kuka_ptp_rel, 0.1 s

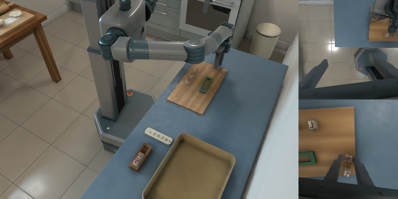R joints 97 -4 -100 75 -81 82 98, 599 145 837, 0 0 -100, 35 94 0, 37. L joints -13 134 32 115 133 -83 40, 448 343 1112, 0 0 -100, 0 -100 0, 128. Torso joints 583. Base. Camera 678 -1167 1890, -26 62 -74, 93 37 -1

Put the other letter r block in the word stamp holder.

R: PTP_REL {A1 -0.05, A2 0.01, A3 -0.05, A4 0.04, A5 -0.04, A6 -0.06, A7 0.03}
